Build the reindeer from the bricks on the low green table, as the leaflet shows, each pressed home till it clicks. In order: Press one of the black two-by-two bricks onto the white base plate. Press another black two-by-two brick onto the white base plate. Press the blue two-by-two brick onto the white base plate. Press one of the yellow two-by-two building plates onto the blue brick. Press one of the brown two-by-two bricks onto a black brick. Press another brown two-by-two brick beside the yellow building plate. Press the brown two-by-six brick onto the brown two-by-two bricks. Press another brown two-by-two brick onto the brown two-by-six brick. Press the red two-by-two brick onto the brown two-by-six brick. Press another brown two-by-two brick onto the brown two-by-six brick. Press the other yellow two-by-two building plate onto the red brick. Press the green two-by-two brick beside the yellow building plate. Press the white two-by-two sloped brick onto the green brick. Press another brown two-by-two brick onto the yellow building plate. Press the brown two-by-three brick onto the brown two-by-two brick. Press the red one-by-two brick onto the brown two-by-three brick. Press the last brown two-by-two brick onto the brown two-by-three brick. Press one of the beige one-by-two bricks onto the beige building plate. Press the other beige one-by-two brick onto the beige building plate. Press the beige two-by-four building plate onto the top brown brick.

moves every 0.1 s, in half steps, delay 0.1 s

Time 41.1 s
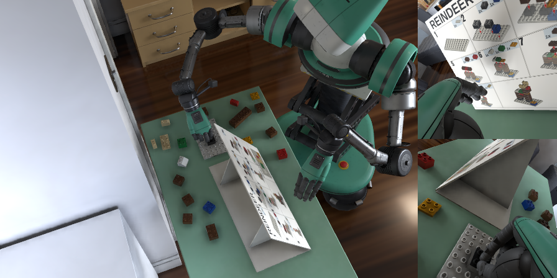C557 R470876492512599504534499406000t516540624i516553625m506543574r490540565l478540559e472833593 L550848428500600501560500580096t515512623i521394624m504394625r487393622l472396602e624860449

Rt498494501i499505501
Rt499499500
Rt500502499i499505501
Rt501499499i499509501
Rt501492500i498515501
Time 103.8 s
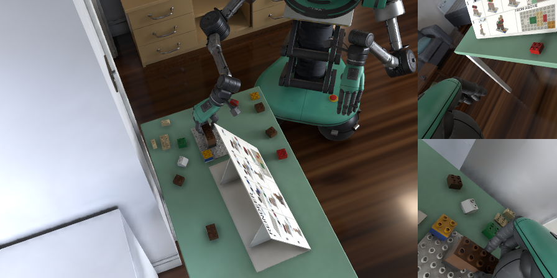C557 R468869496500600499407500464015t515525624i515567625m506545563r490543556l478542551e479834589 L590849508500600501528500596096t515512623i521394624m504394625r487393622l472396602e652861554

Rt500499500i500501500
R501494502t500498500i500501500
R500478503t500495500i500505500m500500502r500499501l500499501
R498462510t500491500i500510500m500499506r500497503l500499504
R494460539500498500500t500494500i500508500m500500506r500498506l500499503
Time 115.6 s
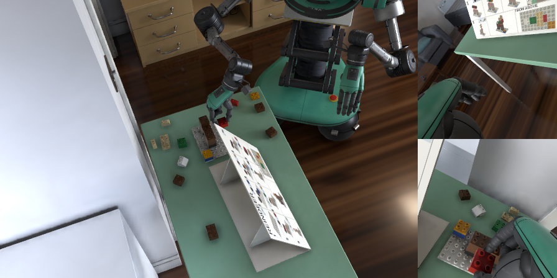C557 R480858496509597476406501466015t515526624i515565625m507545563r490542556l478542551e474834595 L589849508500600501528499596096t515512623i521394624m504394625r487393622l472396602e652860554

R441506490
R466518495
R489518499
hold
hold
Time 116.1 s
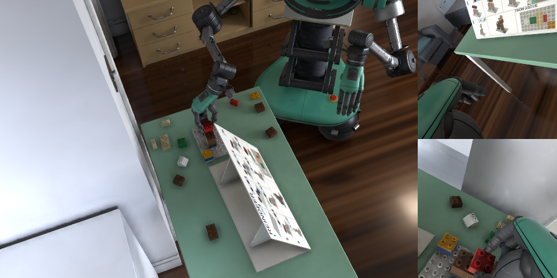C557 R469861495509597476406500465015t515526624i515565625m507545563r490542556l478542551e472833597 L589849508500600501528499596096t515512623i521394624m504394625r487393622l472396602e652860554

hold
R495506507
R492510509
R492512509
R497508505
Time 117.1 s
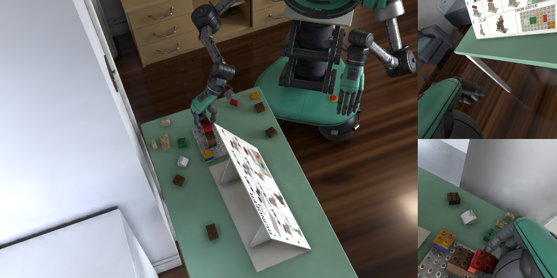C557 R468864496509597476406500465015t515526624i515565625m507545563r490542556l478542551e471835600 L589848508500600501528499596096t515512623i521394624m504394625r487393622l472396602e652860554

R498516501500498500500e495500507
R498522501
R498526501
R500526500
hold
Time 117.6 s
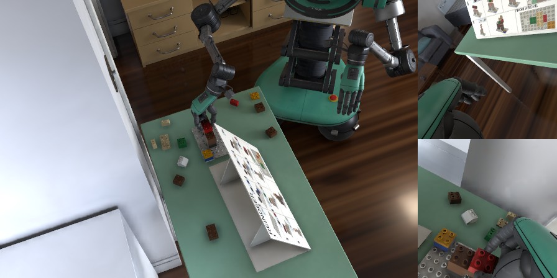C557 R468865496509596475407499464015t516526624i515565625m507545563r490542556l478542551e470835600 L590848508499600501528500596096t515512623i521394624m504394625r487393622l472396602e652860554

hold
R500514500t502520494i504478493
R500508500t500499500i500499500
R500504500i500501500
R500500500t499499500i499502500
Rt500499500i500501500
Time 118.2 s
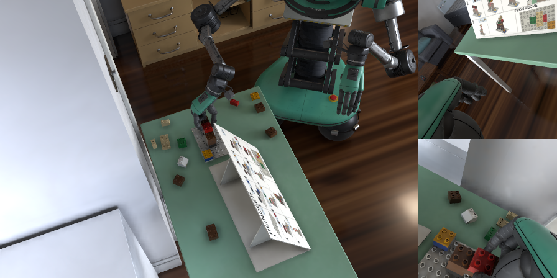C557 R468865496509597476407500464018t516523624i515568626m507545563r490542556l478542551e470835600 L589849508500600501528499596096t515512623i521394624m504394625r487393622l472396602e652861553

R500492500t500498500i500502500
R501478502t500493500i500508500m500499504r500500503l500499503
R505460503t500493500i500509500m500499506r500499504
R523452515504500502500i500506500m500500506r500497505l501498506
R548456528508502503500t499499500m499500506r500499505l500499504
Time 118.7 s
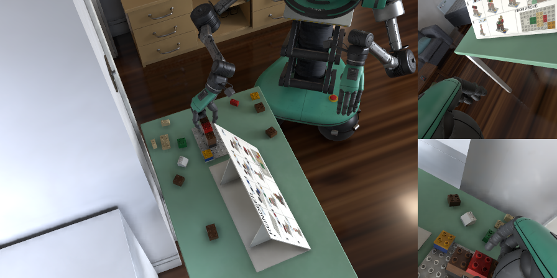C557 R469860497509597476407500464029t515517624i515576626m507544568r490541559l478541553e470834600 L589848508500600501528500596096t515512623i521394624m504394625r487393622l472396602e652860553

R572478541511502504500m499499505r500500504l500500503
R586500550511500504500r500501503l500500502e503500497
R592518555513500502500m500500502r500500502e505506496
R592524555514500504500r500500502
R592528555514500504500l501500501
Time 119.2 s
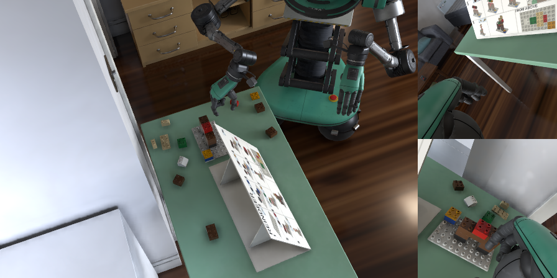C557 R488858509506599484406500465029t515516624i515577626m506543574r490541565l478540558e471833599 L589848508500600501528500596096t515512623i521394624m504394625r487393622l472396602e652860554

R592526552514500504500
R592528555514500504500e517496477
R592528552513500502500e511460472
R581530549511500504500l500499501e508444472
R568532542511502504500e512452471
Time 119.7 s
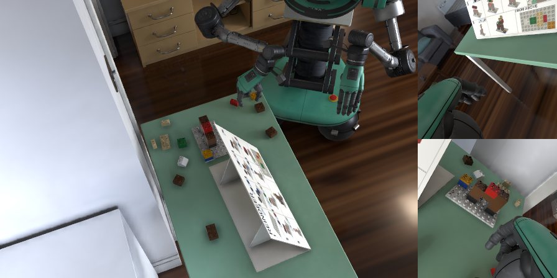C557 R510865522502600495406500465029t515516624i515577626m506544574r490541566l479540559e474833594 L589848508500600501528500596096t515512623i521394624m504394625r487393622l472396602e652860554

R545536527510502502500e510468478
R523534515e507480486
R508522506e502490496
hold
hold
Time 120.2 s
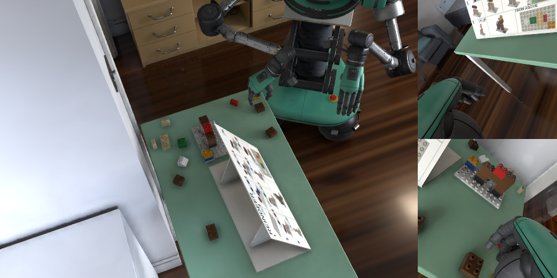C557 R518872527500600500406500466029t515516624i515577626m506544574r490541566l479539560e476825589 L589848508500600501528499596096t515512623i521394624m504394625r487393622l472396602e652860553

hold
R500524500t500502501i500497500e502496499
R499546498t500505501i500494500e502486496
R499546498t500505500i500494500e502484496
R500530500t500505500i500494500e502490496
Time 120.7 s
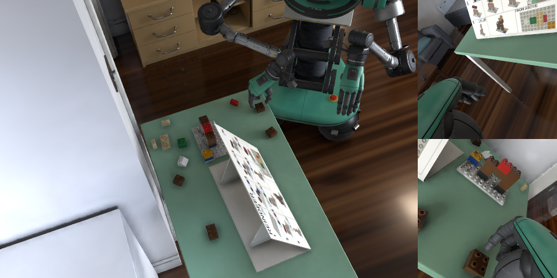C557 R518878527500600500406500466024t515520625i515573626m506544574r490541566l479539560e476824589 L589849508500600501528499596096t515512623i521394624m504394625r487393622l472396602e652860554

Rt500505500i500494500
R501504502t500505500i500494500
Rt500505500i500494500
Rt501508498i501491498l500500499
Rt503524492i504476491m500500497r500500497l500501498
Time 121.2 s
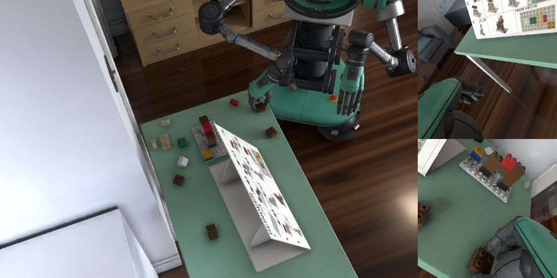C557 R518880527500600500406500466017t515524625i515568626m506544574r490541566l479539560e476822589 L589848508500600501528500596096t515512623i521394624m504394625r487393622l472396602e652860553

R500500500t504538484i506464482l501500497
Rt505541481i507462480m500500497r500500497l501501497
Rt505541481i506461480m500500497r500500497
Rm500500497l500500498
Rm500500497r500500497l500500498
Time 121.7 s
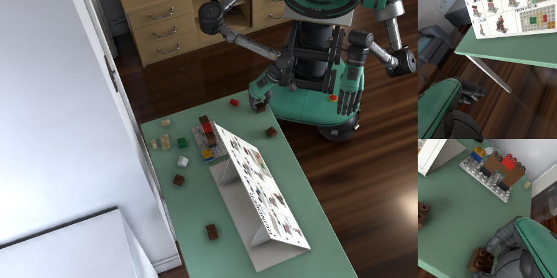C557 R518881527500600500406500466014t515527624i516566625m506544570r490541562l479540556e476822589 L589848508500600501528500596096t515512623i521394624m504394625r487393622l472396602e652860553

R500496500m500500497l500500498
R499480498m500500497r499500497l500501498
R492460494e497468500
R472450477m500500497r500501498l500501498e494452502
R449448456e492456507
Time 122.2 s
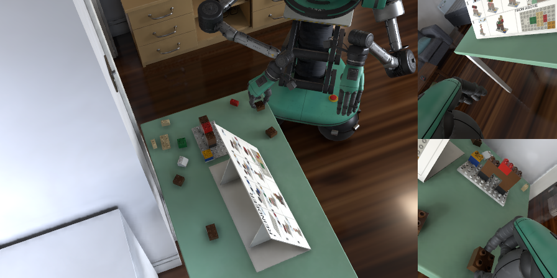C557 R517876526500600499406500466013t515527624i516566625m506544565r490540558l478541553e476820589 L589849508500600501528499596096t515512623i521394624m504394625r487393622l472396602e652860553

R432452442e494472508
R424456433m500501499r500501499l500501499e497480505
R420458432500498500500e502482499
R419460430e505484496
R420460429r499501499
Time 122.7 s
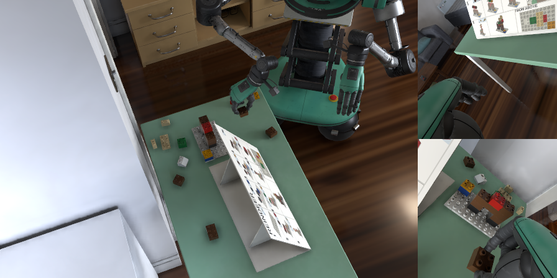C557 R499864511501600501406501466014t515527624i516566625m506545563r490542557l478542551e475812590 L589849508500600501528500596096t515512623i521394624m504394625r487393622l472396602e652860554

R420458429
R419462430
R419468430
R427486436
R440506446
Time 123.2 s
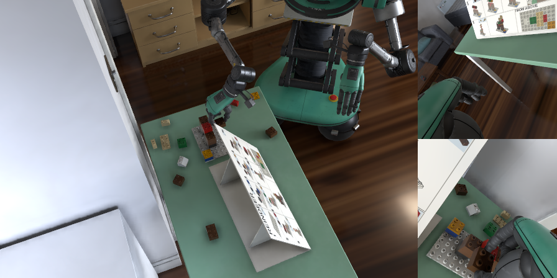C557 R479855493501600501406501466014t515527624i516566626m506545563r490543556l478542551e480810585 L589849508500600501528500596096t515512623i521394624m504394625r487393622l472396602e652860554

R463528466
R484536485
R497526497
R500510500
hold
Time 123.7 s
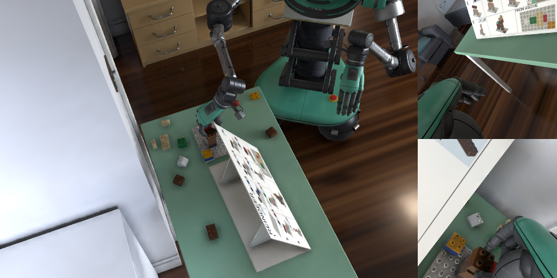C557 R472860487501600500406501466014t515527624i516566626m506545563r490543556l478542551e485813581 L589849508500600501528499596096t515512623i521394624m504394625r487393622l472396602e652860554

hold
R498506507498500504500
R495510515498502504500
R495512515
R498508507
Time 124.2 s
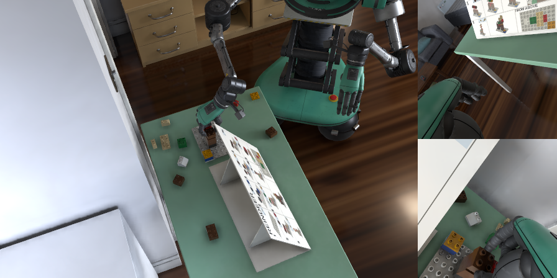C557 R471862488499600499406498466014t515527624i516566626m506545563r490543556l478542551e483813582 L589849508500600501528499596096t515512623i521394624m504394625r487393622l472396602e652860554

R500506503
R500504500
R498504501
R500506500
R501510502
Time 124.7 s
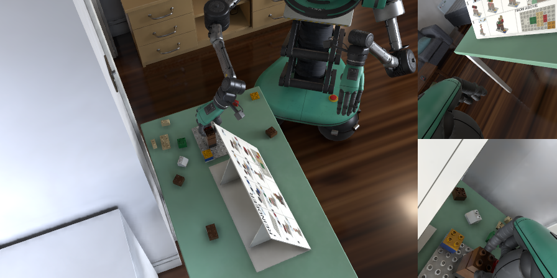C557 R471864489499600499406499466014t515527624i516566626m506545563r490543556l478542551e482814583 L589848508500600501528499596096t515512623i521394624m504394625r487393622l472396602e652860554

R501516502
R501522502
R500526500t506539482
R500522500
hold
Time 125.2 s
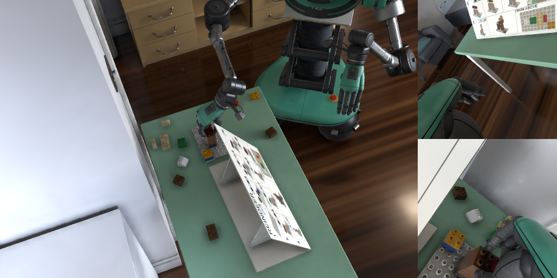C557 R471865489498600498406498466013t515528624i516567625m506545563r490543556l478542551e482815583 L590848508499600500528500596096t515512623i521394624m504394625r487393622l472396602e652860554

hold
R498514501t504530489i505468487
R500508500t501511497i501488497
R501504502t500499500i500501500
R501500502t500499500
Rt501499500i501501500
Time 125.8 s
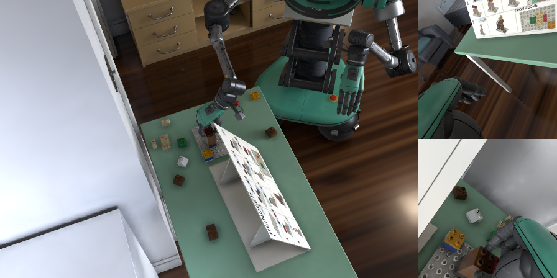C557 R471865489499600499406498466016t515526624i515570626m506545563r490543556l478542551e482815583 L589849508500600501528499596096t515512623i521394624m504394625r487393622l472396602e652860554

R500496500t500498500i500501500
R501486502t500494500i500505500m500500502r500499501l500499501
R500470500t500492500i500508500m500499506r500497503l500500503
R500454500t500495500i500505499m500498507r500498506l500499504
R500448500i500500499m500499507r500499504l501497504e501474502
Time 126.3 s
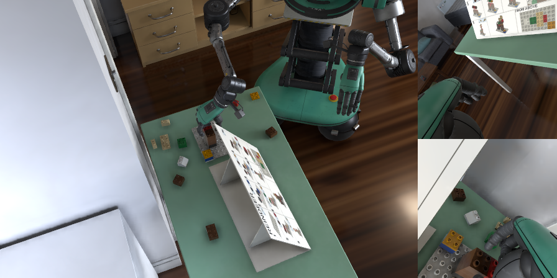C557 R471861489499600499406499466026t515519624i515576626m506544567r490540558l478541553e482814583 L589848508500600501528500596096t515512623i521394624m504394625r487393622l472396602e652860554

R500454500i500498500m500500505r500500503l501498505e501474502
R498466501m500501504r500500502
R500480500r500500502
Rm500500501r500500502l500500502
Rr500500502
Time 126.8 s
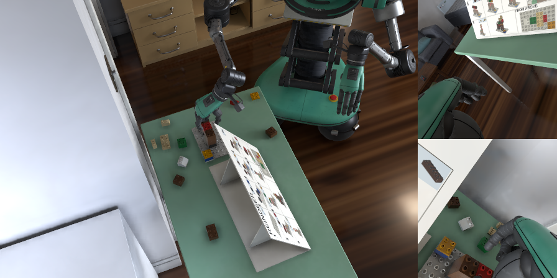C557 R471852489499600499406499466026t515518624i515575625m506544574r490540563l478539559e482809583 L589848508500600501528500596096t515512623i521394624m504394625r487393622l472396602e652860553

Rr500500502
Rl501500500
hold
Ri499502500
Rt500493501i499509501
Rt500482502i499520501
Rt500474500i500525499
Rt500478498i501520497
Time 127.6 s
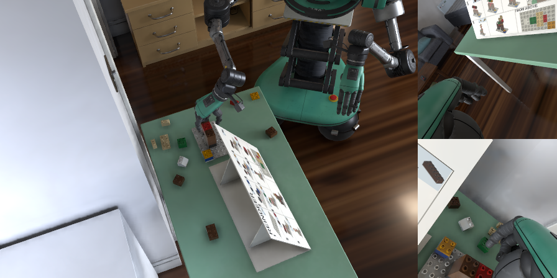C557 R471852489499600499406499466040t515510626i514586627m506544574r490540566l479539560e483809583 L589848508500600501528500596096t515512623i521394624m504394625r487393622l472396602e652860553

hold
hold
hold
Rt500499500
hold
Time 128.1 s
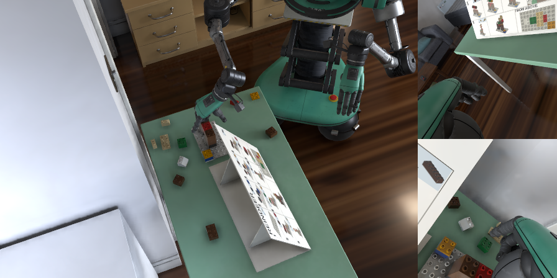C557 R471852489499600499406499466071t515489623i515605624m506544574r490540566l479539560e483809583 L589848508500600501528500596096t515512623i521394624m504394625r487393622l472396602e652860553

hold
R513504518t500504501i500496501
R527510535t500509501i500491501
R541518554500502500500t500514501i500488501
R552522566i500491499
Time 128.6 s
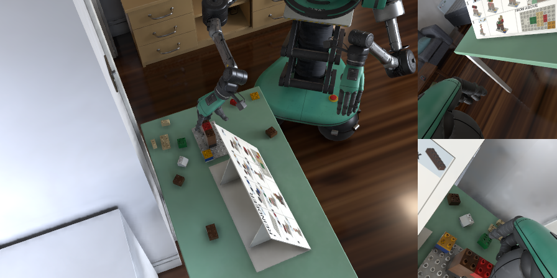C557 R474853492499600499406498466065t515491624i515599626m506544574r490540566l479539560e480810585 L589849508500600501528499596096t515512623i521394624m504394625r487393622l472396602e652860553

R561528580502504499500i500490491e463508540
R567530587502504499500t500503497i500489484e467506539
R570532590t501507492i501490484e475508529
R571530589502502499500t501512484i500497493e480512525
R570532588503504497500t501510485i501497497e486514517
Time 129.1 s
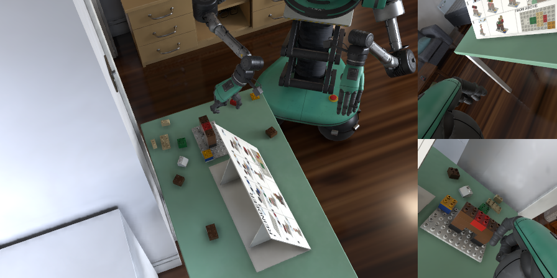C557 R489860512498600498405498469040t515507622i516579611m506544574r490540566l479539560e471812595 L589848508500600501528500596096t515512623i521394624m504394625r487393622l472396602e652860554

R570530588t500507494i500498499e489514515
R568532589504504499500t500507503i502489496m500500498r500500499l500500498e494512508
R567532587t500501498i500499500m500500501r500500501l500499500e500496503
R562534578502504499500t500504497i501496499m500500499r500501500l500500499e505480496
R553534565t500511493i501491497m500500497r500501498l500501498e508472491
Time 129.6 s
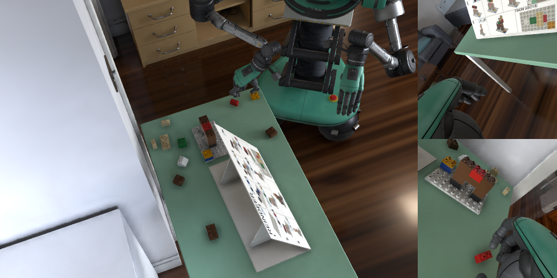C557 R506868534499600499404499472023t516520611i517571606m506544573r490540565l479539559e468814598 L589848508500600501528499596096t515512623i521394624m504394625r487393622l472396602e652860553

R536540545t500498498i500503500m500500501r500500501l500500501e510480487
R518536524i499507502m500500502r500500501e511494488
R508522509
hold
hold
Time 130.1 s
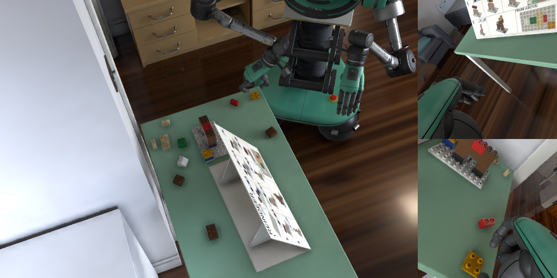C557 R514877544499600499404499473026t516519606i517575608m506544574r490540566l478539560e470810596 L589848508500600501528500596096t515512623i521394624m504394625r487393622l472396602e652860554

hold
R499520498
R497540497
R499546498
R502536499
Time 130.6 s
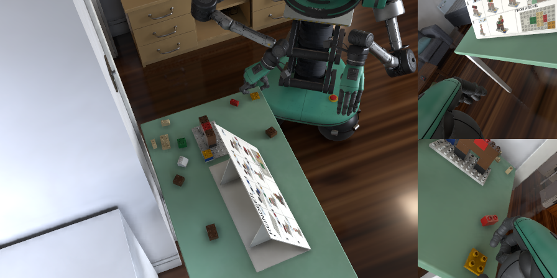C557 R514881543499600500404499473027t516518606i516575608m506544574r490541566l478539560e470812596 L589848508500600501528500596096t515512623i521394624m504394625r487393622l472396602e652860554

R501526502
R500518500
R500508500
hold
hold
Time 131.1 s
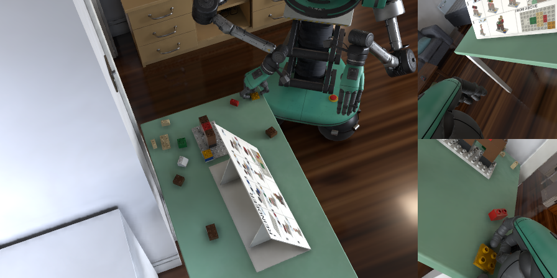C557 R514887543499600499404499473027t516518606i516575607m506544574r490541566l478539560e471815595 L589848508500600501528500596096t515512623i521394624m504394625r487393622l472396602e652860554

Rt500502500i500498500
Rt500504500i500495500
Rt501504500
Rt501504500i501496501
Ri501496501
Ri500496501
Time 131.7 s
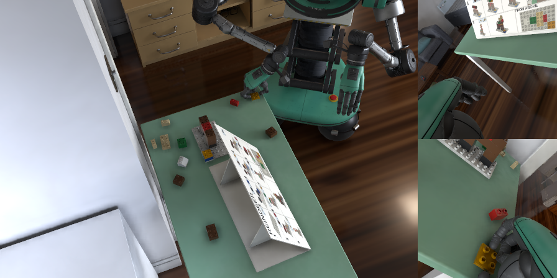C557 R514887543499600499404499473021t516521606i517571607m506544574r490541566l478539560e471815595 L590848508500600501528500596096t515512623i521394624m504394625r487393622l472396602e652860554

Rt500497501i500496501
Ri500496501
Rt500501500i500499500
Rt500506499i500497499m500500498r500500498l501501498
Rt501510498i501494497m500500497r500500497
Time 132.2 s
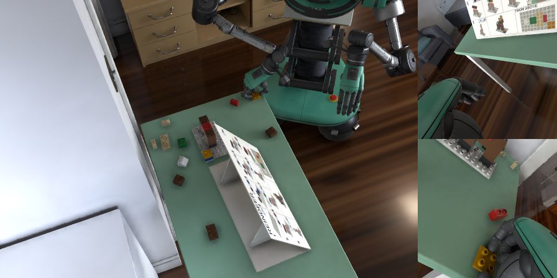C557 R514887543499600499404499473019t517521606i517566607m506544574r490541566l478539560e471815595 L589848508500600501528500596096t515512623i521394624m504394625r487393622l472396602e652860554

Ri501493497m500500497r500500497l501500497
Rt501509498i502491497m500500497r500500497l501500497
Ri502490497m500500497r500500497
Rm500500497r500500497l500500498
Rm500500497r500500497l500500498
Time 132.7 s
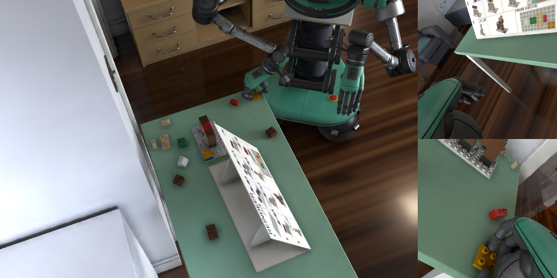C557 R514887543499600499404499473016t517525606i518567607m506544569r490540561l479539555e471815595 L590848508500600501528500596096t515512623i521394624m504394625r487393622l472396602e652860554

hold
R497502500m500500497r500501497l500501498
R496486498
R493468492i501490496m500500497l500501498e497480503
R479454473e495472507
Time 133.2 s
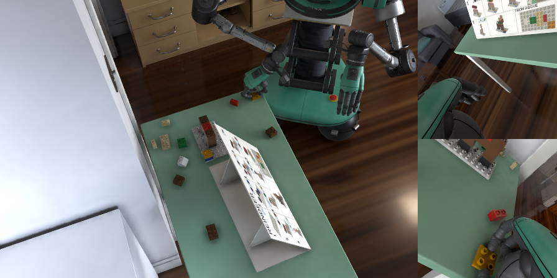C557 R514885543499600499404499473016t517525607i518566608m506544565r490541557l479540552e471815595 L589849508500600501528499596096t515512623i521394624m504394625r487393622l472396602e652860554

R462452453501498502500t500509496m500501498r500501499l500501499e495474510
R447454435e495478510
R440460427500496500500e498484504
R439464423r499501499e500486500
R438462422500496500500e505486496
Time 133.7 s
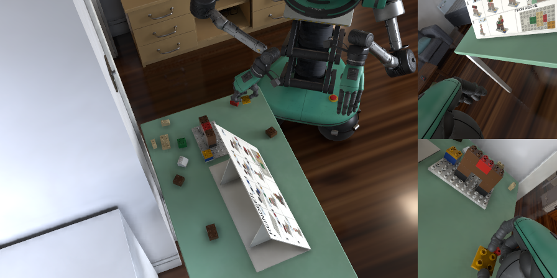C557 R503874529499600500404499471016t517525607i517566608m506545562r490542556l478541551e470809597 L589849508500600501528499596096t515512623i521394624m504394625r487393622l472396602e652860554

R438462422498496501500e509488489
R436464423498496501500e511490488
R438466422498496501500e516492481
R437464420e520492477
R438466422498496501500e526494469
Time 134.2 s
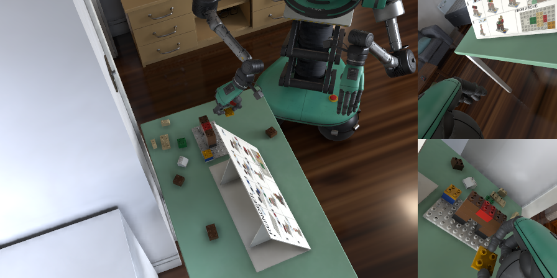C557 R487865509499600501405500468016t517525607i517566608m506545562r490543556l478541551e472806594 L589848508500600501528500596096t515512623i521394624m504394625r487393622l472396602e652860553

R439468423e531496468
R443474428497496500500e534500466
R451486437
R465502456498498501500
R482518476
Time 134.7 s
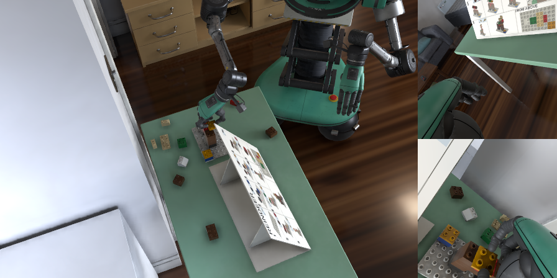C557 R472858491500600500406500466016t517525607i517566608m506545562r490543556l478541551e480806585 L589848508500600501528500596096t515512623i521394624m504394625r487393622l472396602e652860554

R494516490
hold
hold
R501500502
hold
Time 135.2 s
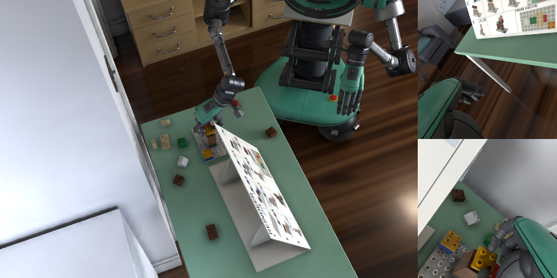C557 R471861489499600500406499465016t517525607i517566608m506545562r490543556l478541551e483808583 L589848508500600501528500596096t515512623i521394624m504394625r487393622l472396602e652860554

hold
R500500500
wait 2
R500502503492500491500
R498506504486502483500
R495508504482504479500
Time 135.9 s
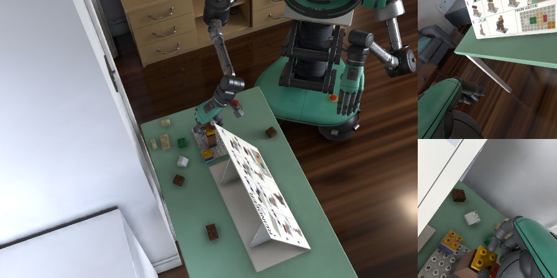C557 R471861489501600499406501465016t517525607i517566608m506545562r490543556l478541551e482808584 L590849508500600501528499596096t515512623i521394624m504394625r487393622l472396602e652860554

R497506503482502479500
R498504501488502486500
hold
hold
hold
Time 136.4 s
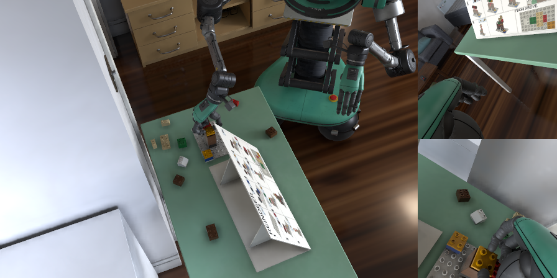C557 R471863489514598487406509467016t517525607i517566608m506545562r490543556l478541551e476810589 L589848508500600501528499596096t515512623i521394624m504394625r487393622l472396602e652860554

R498502501498498501500
R498504501
R500508500
R502508499
R500508500
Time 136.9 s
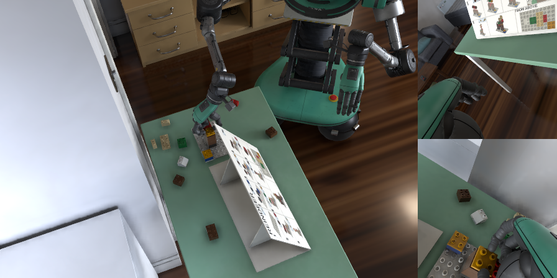C557 R471864489514598486406508466016t517525607i517566608m506545562r490543556l478541551e476810589 L589848508500600501528500596096t515512623i521394624m504394625r487393622l472396602e652860554

R498508501t499509495
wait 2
R500506500t499507497i501493497
R500502500t500502499i501497499
Rt500499500i500501500
R498500501t500498500
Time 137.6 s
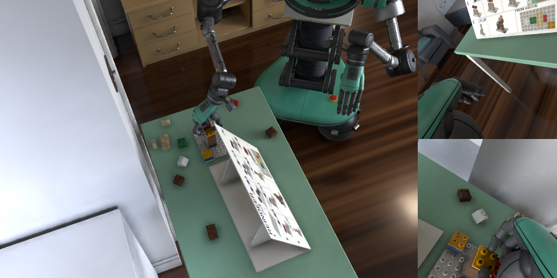C557 R471864489514598486406508466016t517525607i517567608m506545562r490543556l478541551e476811589 L589849508500600501528500596096t515512623i521394624m504394625r487393622l472396602e652860554

R498496501t500497500i500502500
R500490500t500497500i500503500
R500486500i499504500m500499502r500499502l500499501
R501486502t499499500m500499506r500499504l500499503
Rt499500500
